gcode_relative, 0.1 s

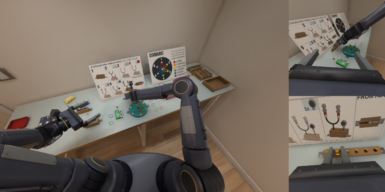R 629 118 46, 68 27 -68, 37 -93 0, 22. L 367 301 204, 77 -59 -24, -63 -77 -12, 110. Base. Camera 51 1 673, 66 -1 -75, -1 -100 0

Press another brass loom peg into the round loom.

G4 P0
